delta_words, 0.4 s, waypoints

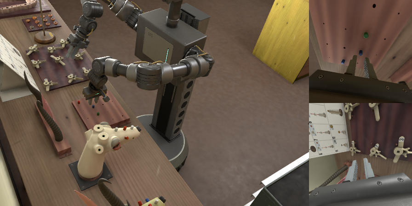R -332 987 1356, -43 86 -27, 62 50 60, 20. L -176 1094 1124, -14 97 21, -84 0 -54, 22. Base. Camera 1162, 9 68 72, 99 -13 0

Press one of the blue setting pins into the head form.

R right 1 L right 1 down 3 tipnear 1 B500500500
